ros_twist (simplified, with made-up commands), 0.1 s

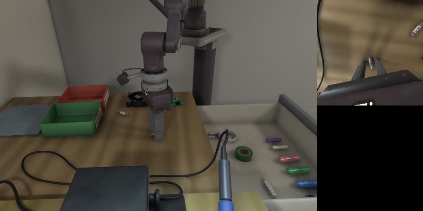R 536 132 786, 0 0 -100, -56 -83 0, 31. Camera 951 466 1163, -69 -54 -48, -60 80 -3

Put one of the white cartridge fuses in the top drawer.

twist: {linear: {x: 0.000, y: 0.000, z: 0.000}, angular: {x: 0.00, y: 0.00, z: 0.00}}
gripper: {position: 0.000}
